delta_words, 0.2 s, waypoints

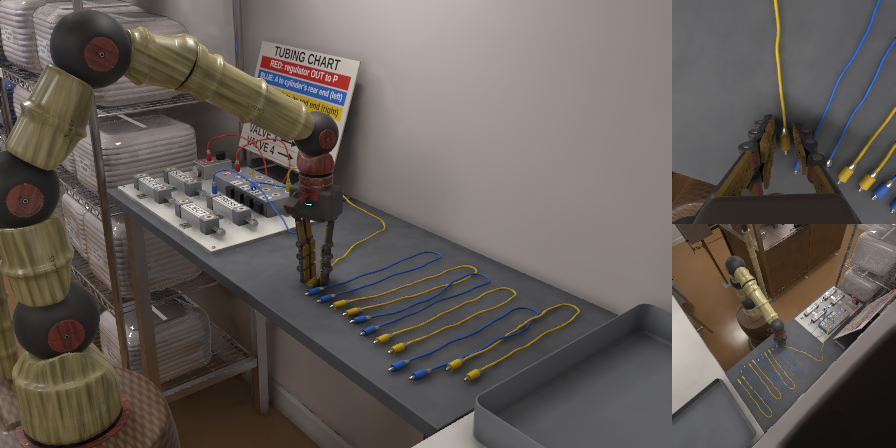R -36 613 1214, 0 100 0, 89 0 -46, 24. Camera 635, 0 39 92, 100 0 0

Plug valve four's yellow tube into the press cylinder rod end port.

R down 1 tipaway 0 close 17
